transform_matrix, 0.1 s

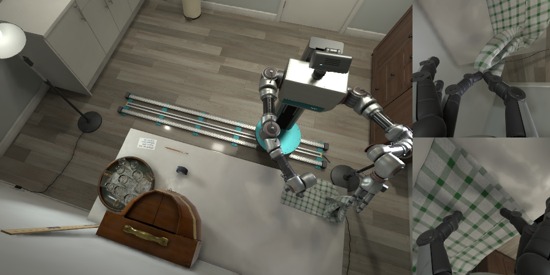R 642 76 799, 0 0 -100, -73 -69 0, 66, tips 0 -43 145, 23 102 129, 0 41 147, -23 103 129. L 689 281 1141, 42 0 -91, -82 43 -38, 0, tips 0 12 146, 23 -78 145, 0 -4 148, -23 -78 145. Base. Camera 1069 -324 2272, -37 -15 -92, -31 95 -3
right matrix: 0.686 -0.727 -0.005 0.642 -0.727 -0.686 0.001 0.076 -0.004 0.002 -1.000 0.799; gripper: 0.066; thumb: 0.000 -0.043 0.145; index: 0.023 0.102 0.129; middle: 0.000 0.041 0.147; ring: -0.023 0.103 0.129
left matrix: -0.389 -0.817 0.425 0.689 -0.903 0.431 0.002 0.281 -0.184 -0.383 -0.905 1.141; gripper: 0.000; thumb: 0.000 0.012 0.146; index: 0.023 -0.078 0.145; middle: 0.000 -0.004 0.148; ring: -0.023 -0.078 0.145
base: 0.000 0.000 0.000

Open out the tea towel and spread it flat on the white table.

right matrix: 0.687 -0.727 -0.002 0.641 -0.727 -0.687 0.003 0.076 -0.003 -0.001 -1.000 0.800; gripper: 0.070; thumb: 0.000 -0.043 0.144; middle: 0.000 0.044 0.147; ring: -0.023 0.102 0.129
left matrix: -0.389 -0.817 0.425 0.690 -0.902 0.431 0.002 0.281 -0.184 -0.383 -0.905 1.141; thumb: 0.000 -0.005 0.138; index: 0.023 -0.077 0.145; middle: 0.000 0.018 0.135; ring: -0.023 -0.077 0.145
